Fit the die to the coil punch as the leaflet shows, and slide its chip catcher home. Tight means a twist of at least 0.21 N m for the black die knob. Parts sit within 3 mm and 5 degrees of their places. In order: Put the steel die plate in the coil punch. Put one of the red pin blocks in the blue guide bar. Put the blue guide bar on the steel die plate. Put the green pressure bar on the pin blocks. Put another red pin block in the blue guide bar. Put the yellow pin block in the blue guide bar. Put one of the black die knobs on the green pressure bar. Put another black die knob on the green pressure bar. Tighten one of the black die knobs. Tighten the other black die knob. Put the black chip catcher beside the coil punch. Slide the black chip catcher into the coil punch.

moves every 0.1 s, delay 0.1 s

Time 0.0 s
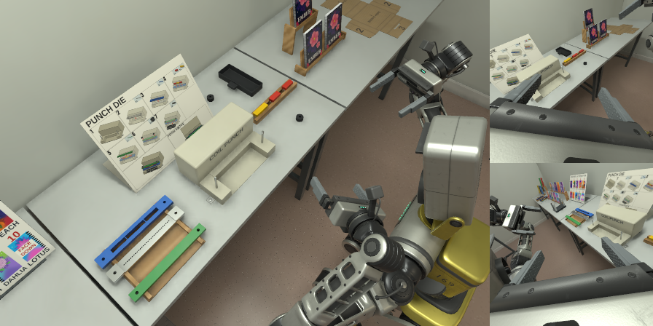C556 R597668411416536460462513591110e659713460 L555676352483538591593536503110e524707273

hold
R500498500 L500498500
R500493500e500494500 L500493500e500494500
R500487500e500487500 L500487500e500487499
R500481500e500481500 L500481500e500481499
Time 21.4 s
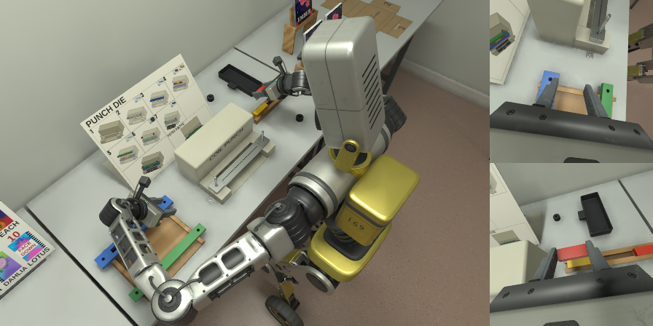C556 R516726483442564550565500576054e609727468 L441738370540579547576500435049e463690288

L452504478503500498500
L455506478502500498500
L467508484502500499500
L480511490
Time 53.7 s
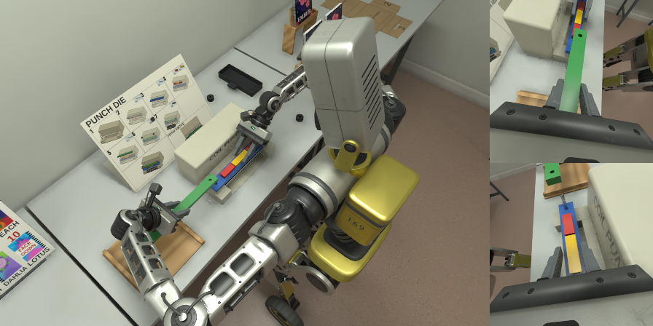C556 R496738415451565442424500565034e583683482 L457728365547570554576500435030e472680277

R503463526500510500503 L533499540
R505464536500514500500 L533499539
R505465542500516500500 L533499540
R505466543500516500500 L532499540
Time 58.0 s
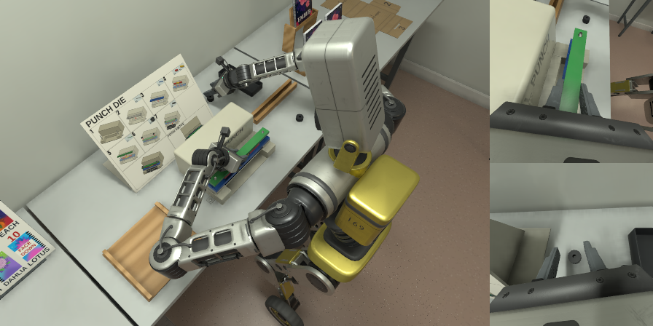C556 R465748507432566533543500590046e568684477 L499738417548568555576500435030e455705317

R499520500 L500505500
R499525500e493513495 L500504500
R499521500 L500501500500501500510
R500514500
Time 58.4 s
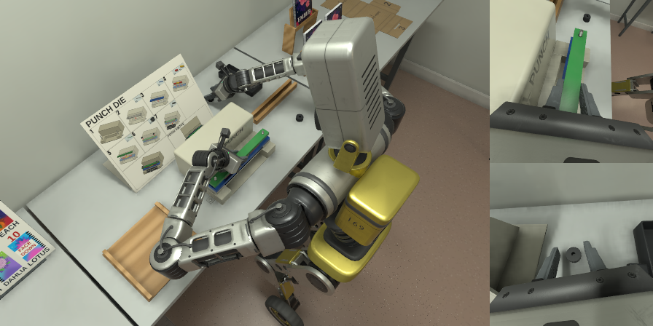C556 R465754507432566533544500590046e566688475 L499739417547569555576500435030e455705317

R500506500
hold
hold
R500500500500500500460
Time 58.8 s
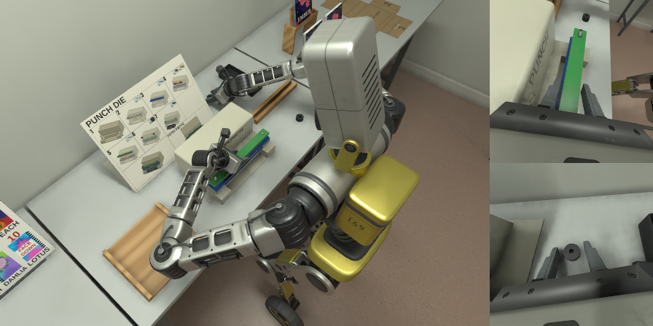C556 R465758507432566533544500590046e566690475 L499740417548569555575500434040e455705317

R500500500500500500460
R500500500500500500469
hold
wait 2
R500496500 L500496500
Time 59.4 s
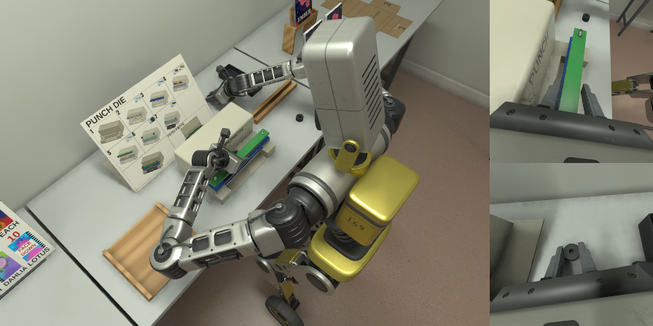C556 R465758507432566533544500590027e566690475 L499740417548569555575500434040e455705317

R500492500 L500492500
R500485500 L500485500
R502480498500499500500 L498481498500499500503
R511471489500495500500 L487481487
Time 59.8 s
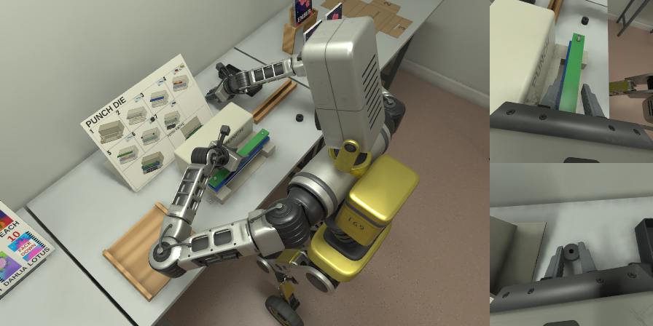C556 R465755507432566533544500590027e566689475 L499736417548569555575500434040e455704318

R521465479500490500500 L474483474501498500500
R528463470499485500500e538467515 L467487464501498500500
R532465466499483500500e541467512 L464491461500498500504
R534467465500483500500e541470508 L461493461500497500500
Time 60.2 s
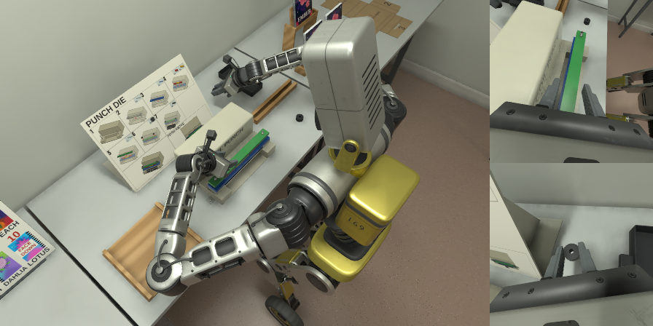C556 R474739497428565522529500596027e578678481 L487729406546568557577500437047e456698305

R535467464500483499500 L461494461500497499500
R535467463500482499500 L462494460500498499500
R534466464500482500500 L463494462500498500503
R532469463499483500500 L470495469
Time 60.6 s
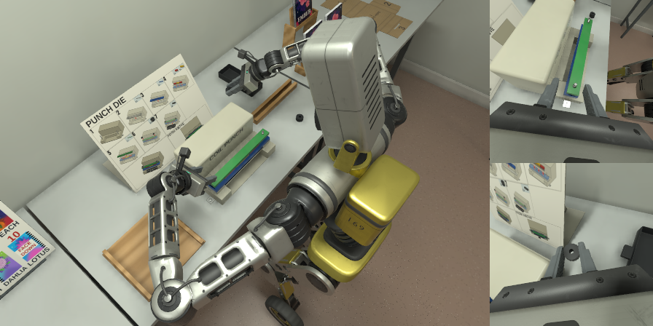C556 R488725482425566504504499600027e596667483 L470726389544568559580500440050e463690289

R529472462499484500500 L478496477499498500500
R522479459500485500500e521496498 L488498488
R515486457500487500500e510494498 L496500496500500500500
R506495457500490499500e495492498 L499501500
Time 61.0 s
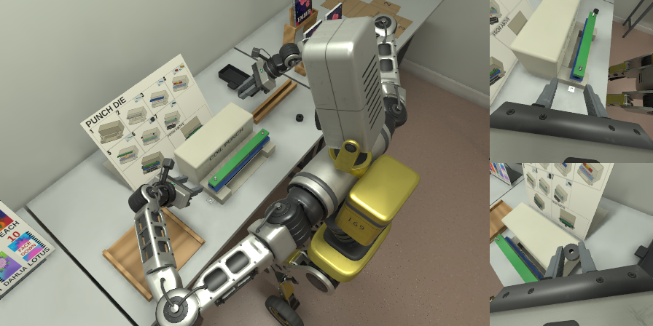C556 R499714465425565487482499598027e610664482 L462724381543568560581500442050e467685282

R499501460500493499500
R493506463500495500500
R491508466499496500500
R490509467499497500500
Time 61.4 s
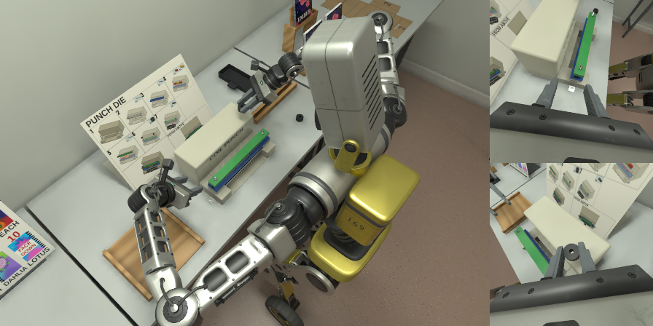C556 R498715448428566480472500596027e605661481 L462724381543568559581500441050e467685282

R490509467500497500500
R490510467500497500500
R490510467500497500500e471504497
R490510467500497501500e472506497
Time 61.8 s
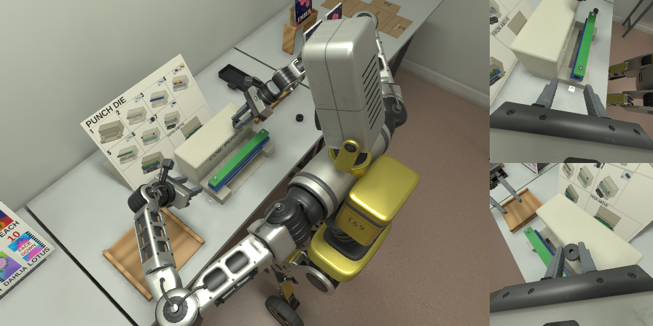C556 R493719434429566476468500595027e594660481 L462724381543568559581500441050e467685282

R490509467500497501500
R490510468500497500500
R490509468500497500500
R490509468500497500500
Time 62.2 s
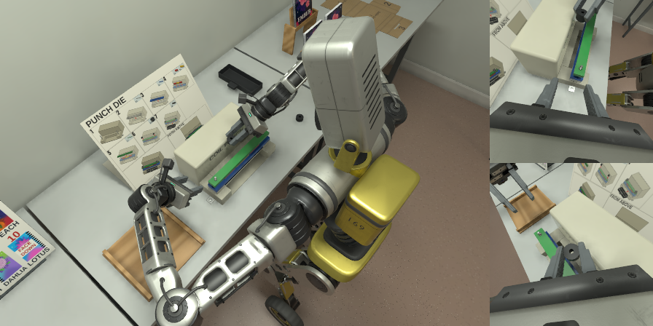C556 R488723420430566473464500593027e581664479 L462724381543568559581500441050e467685282

R490509467500497500500e471511490
R490510467500497500500e471512489
R490509469e471512486
R492508473499498500500e477510488
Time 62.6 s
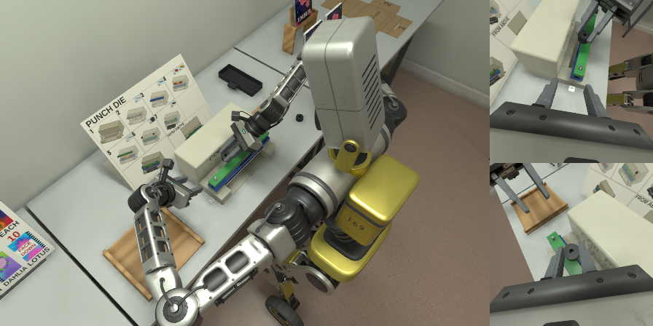C556 R484727408431566470460500592027e568670476 L462724381543568559581500441050e467685282

R494506479499498500500
R496503487
R499502494
R500501498
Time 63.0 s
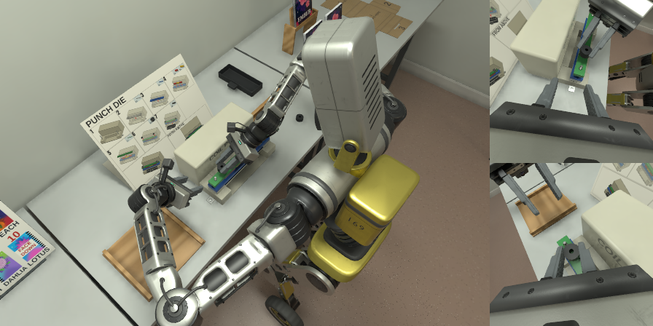C556 R481729398432566468458500591027e560673471 L462724381543568559581500441050e467686282

R500500499500499500500
hold
hold
hold
R493501492
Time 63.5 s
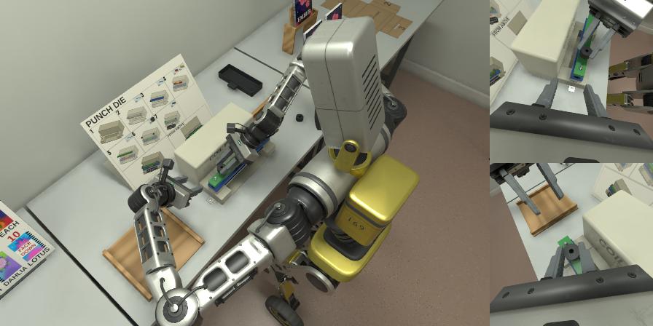C556 R481730398432566468457500590027e560674471 L462724381543568559581500441050e467686282

R486501484501500500500
R487501483
R491500488e488502490
R496501495e495501496
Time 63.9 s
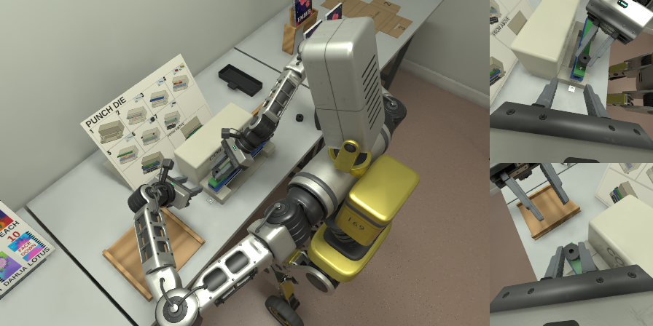C556 R477730393432566468457500590027e554675467 L462724381543568559581500441050e467686282

R499503499e498501498
R500505500e499503499
R500506500e500505501
R500507500e500506501
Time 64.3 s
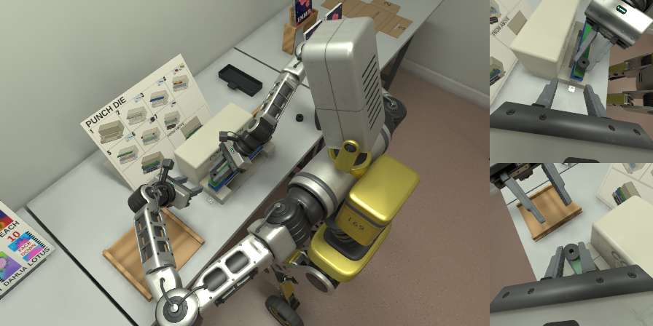C556 R475731392432566468457500590027e553675466 L462724381543568559581500441050e467686282

R500508500e500506501
Re499504499
hold
L500500500
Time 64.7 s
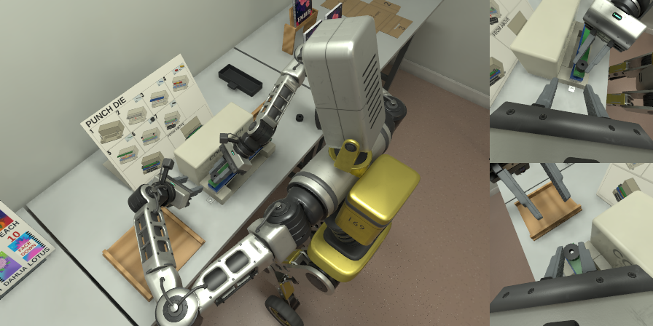C556 R476733392432566468458500591027e553677466 L462724381543568559581500441050e467685282

hold
R500502499500500500519
hold
hold
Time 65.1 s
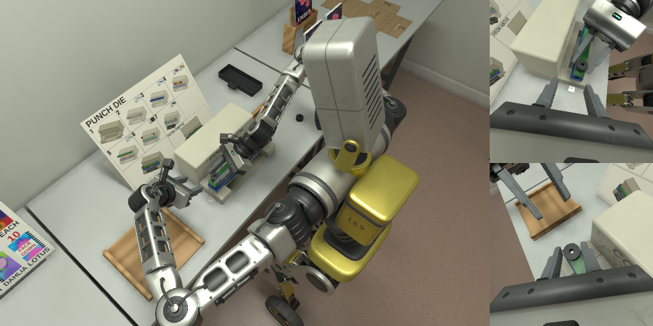C556 R476734392432566468458500591046e553678466 L462724381543568559581500441050e467686282

hold
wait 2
R500499500
R500498501
R500495501
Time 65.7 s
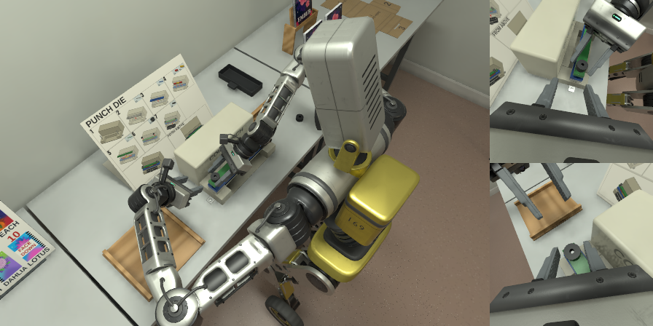C556 R476734391432566468457500591046e553678466 L462724381543568559581500441050e467686282

R500487500
R502481502500501500500e504483502
R512482514500503500500e514482509
R524487527500505499500
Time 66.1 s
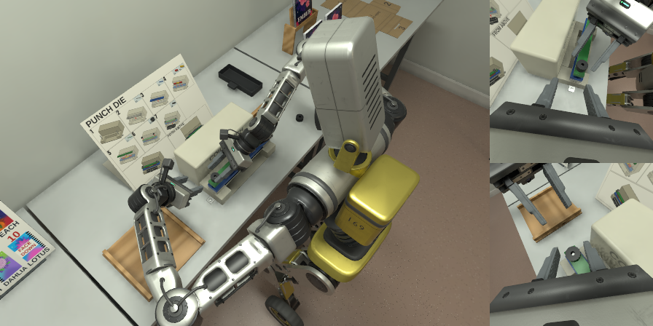C556 R476728392431566469458500591046e553674466 L462724381543568559581500441050e467685282

R532493536500507499500
R535497540500508498500e543497526
R537500541500508498500e547496523
R537501541501508498500e550495520
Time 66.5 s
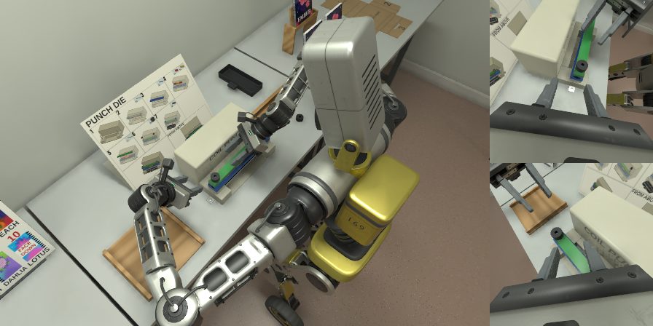C556 R490725408430567476468500595046e568671476 L462724381543568559581500441050e467685282

R537501540500507496500e553495516
R537502540499506495500e558494513
R538504540497504494500e561495507
R538506539496503493500e562496502
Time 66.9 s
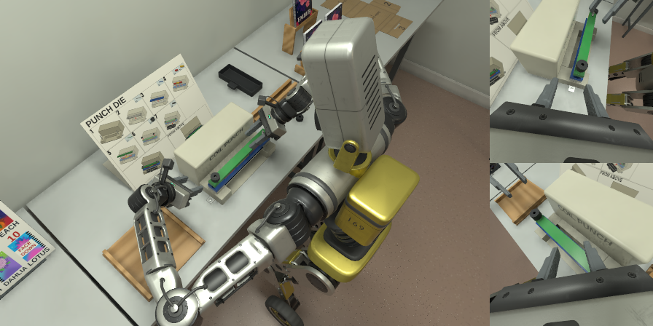C556 R507726425431571482478503597046e592669482 L462724381543568559581500441050e467686282

R537508539496503494500e562502497
R536511538496504496500e562510493
R535513538496505498500e561519488
R534515538498506499500e561527484
